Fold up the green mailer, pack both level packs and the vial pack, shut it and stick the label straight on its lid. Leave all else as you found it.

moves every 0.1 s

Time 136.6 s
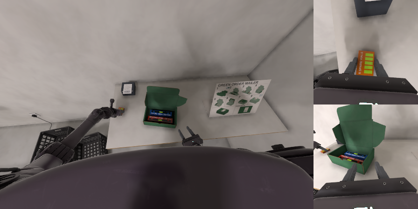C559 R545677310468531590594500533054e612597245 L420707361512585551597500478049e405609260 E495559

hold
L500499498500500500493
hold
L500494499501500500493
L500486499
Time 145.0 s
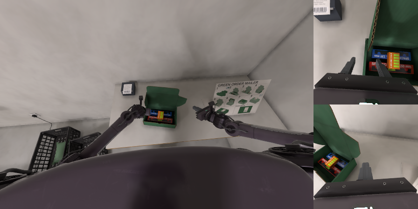C559 R568667346463557573589500546000e625570257 L477682347506588546599500487062e418618251 E495559

hold
R498499499
R497498499
hold
hold
hold
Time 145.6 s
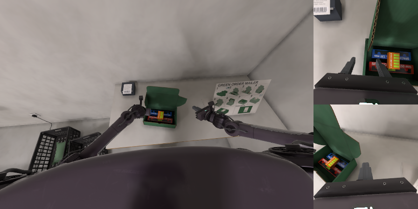C559 R567667346463557573589500546000e625570257 L477682347506588546599500487062e418618251 E495559

R496500509512491508500 L498505498500501500466
R492500518522483514500 L496511497
R489501522517487510500 L497517498
R486501526506495504500 L498520499
R482501528e487514518 L498522499
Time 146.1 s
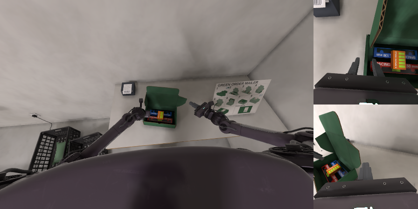C559 R562668358443534575580500560000e619582261 L475690346506588546599500486030e418618251 E495559

R481501527 L499521498
R483500522 L499518498
R487499515 L499514498
R493499507 L499507499
L500501499
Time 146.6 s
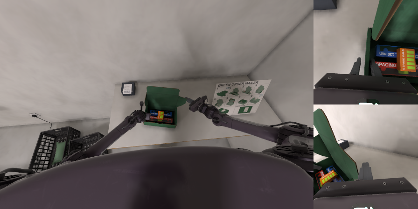C559 R556669367443534575580500560000e614587267 L476698346506588546599500486028e420618252 E495559

hold
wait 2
R499499499
R498499494 L499499499500500500472
R495499485
R493499477500502500500
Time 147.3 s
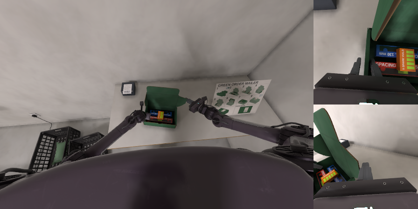C559 R555669364444534575580500560000e615586266 L476698346506588546599500486028e420618252 E495559

R491500474501506500500
R487502474501510500500
R480505474500514500500
R472507478500519500500
R468508484500523500500
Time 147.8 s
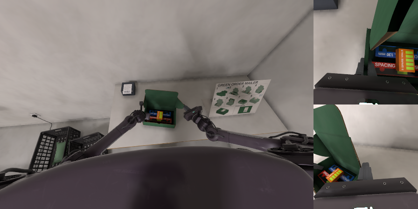C559 R547670352462534586591499541000e613592260 L475698346505588546599501487009e420618253 E495559

R467507492500525500500e463544496
R468507500500527500500e450547499
R470507508500526500500e442545502
R474504517500522500500
R481503524499516500500
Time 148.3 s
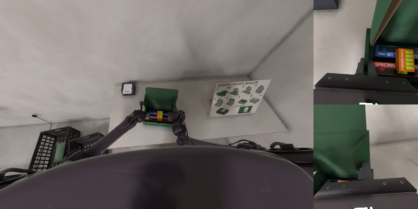C559 R533673354504533594600500496000e589614260 L475698346505588546599501488009e421618253 E495559

R489502531499510500500
R496501528500505500500
R500500517
R500498496
R501496473
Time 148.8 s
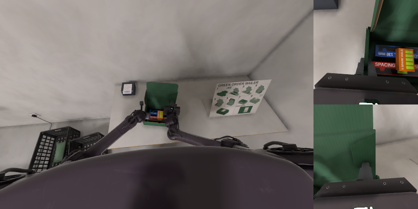C559 R531674363514534593599500486000e579617263 L476698346505588546599500488009e421618252 E495559

R499494457e511500484
R496493451e509500483
R495494462e504501487
R498497482
R500499496
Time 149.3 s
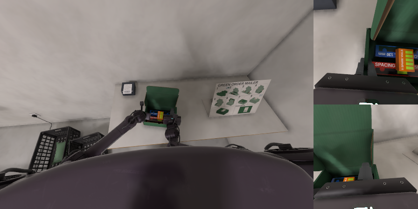C559 R529672345513534593599500486000e583617256 L476698346506588546599500486009e421618253 E495559

hold
hold
hold
hold
R501499498
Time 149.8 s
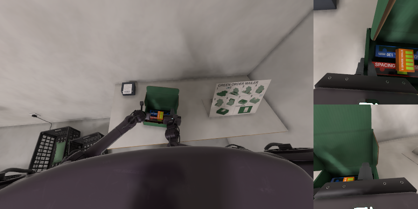C559 R529672344513534593599500486000e582617256 L476698346507588546599500486009e421618253 E495559

hold
R501500499
hold
hold
R494489485500499499540e500502484
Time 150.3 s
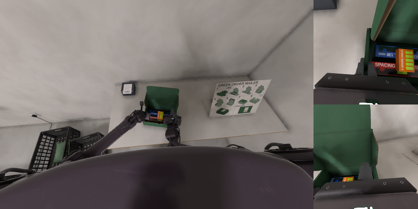C559 R529671344513534593599499486000e583617256 L476698346507588546599500486009e421618253 E495559

R489478473500497496540e500504469
R487474480501491488540e504501473
R486476495502484480540e511496493
R487479506501481477540
R487482511501481478540
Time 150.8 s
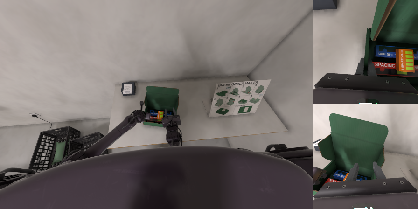C559 R522659340500531595595470510050e587616248 L476698346507588546599500486009e421618253 E495559

R488483511501481478540
R488483509501481477527
R488482509502481477500
R487483508502481477500
R488483509501481478500
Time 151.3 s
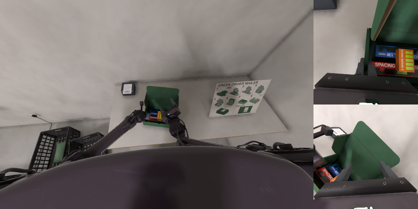C559 R515650345480534592564433539085e597609257 L476698346507588546599500486009e421618253 E495559

R488484509501481478500
R488484509501481477500e515479523
R488484511501481477500
R491485521501482479500
R494487530501485483500
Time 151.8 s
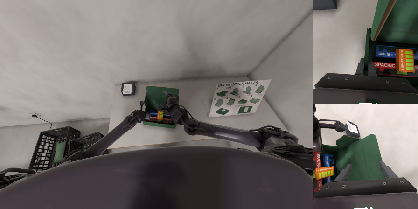C559 R510642354466545583515416552085e605598269 L476698346507588546599500486009e421618253 E495559

R499492533500491490500
R502499528500497496500
R501508509
R498514490503500500500
R497513480508500500500
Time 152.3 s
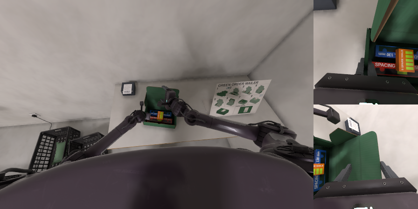C559 R510644361464543583507413549086e604597272 L476698346507588546599500486009e421618252 E495559

R497512477513500499500
R497518477516500497500
R498525480518500496500
R499533485517500496500
R500540491513500496500
